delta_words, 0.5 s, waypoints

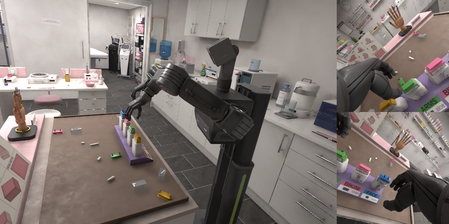R -143 383 1170, 0 100 0, -98 0 -18, 35, tips 12 15 104, 18 63 105, 3 63 105, -10 64 102, -23 65 92. L -142 408 948, -3 100 0, 91 3 41, 35, tips 12 -15 104, 17 -63 105, 3 -63 105, -11 -63 102, -23 -65 92. Base. Camera 1452, 4 35 93, 99 -10 0

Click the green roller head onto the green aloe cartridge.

R left 2 down 2 away 4 tipaway 0 close 1t500499500i500500500r500500500l500500500 L left 2 down 1 away 4 tipaway 0 open 1t500500500i500500500m500500500r500501500l500500500 B494520500
